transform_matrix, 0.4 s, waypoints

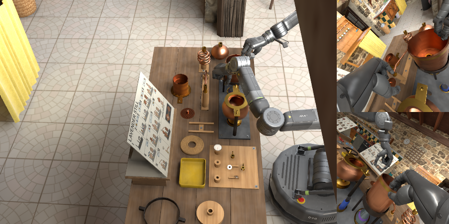R 513 -128 236, 44 36 -82, 62 54 57, 0, tips 15 38 123, 23 54 125, 5 52 125, -10 43 56, -22 42 51. L 603 45 228, 3 -2 -100, -83 56 -4, 24, tips 15 -19 125, 15 -74 126, 6 -43 74, -10 -40 66, -22 -39 59. Base. Camera 412 1479 1636, 21 -63 -75, -96 -26 -5
right matrix: -0.646 0.624 0.440 0.513 0.763 0.536 0.361 -0.128 -0.011 0.569 -0.822 0.236; gripper: 0.000; thumb: 0.015 0.038 0.123; index: 0.023 0.054 0.125; middle: 0.005 0.052 0.125; ring: -0.010 0.043 0.056; little: -0.022 0.042 0.051
left matrix: -0.564 -0.826 0.031 0.603 -0.826 0.563 -0.021 0.045 0.000 -0.037 -0.999 0.228; gripper: 0.024; thumb: 0.015 -0.019 0.125; index: 0.015 -0.074 0.126; middle: 0.006 -0.043 0.074; ring: -0.010 -0.040 0.066; little: -0.022 -0.039 0.059
base: 0.000 0.000 0.000

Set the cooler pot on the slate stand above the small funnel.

right matrix: -0.646 0.624 0.439 0.513 0.763 0.535 0.362 -0.127 -0.009 0.569 -0.822 0.237; gripper: 0.005; thumb: 0.015 0.035 0.123; index: 0.023 0.056 0.125; middle: 0.005 0.055 0.125; ring: -0.010 0.043 0.055
left matrix: -0.563 -0.826 0.030 0.603 -0.826 0.563 -0.022 0.046 0.001 -0.037 -0.999 0.228; little: -0.021 -0.039 0.059
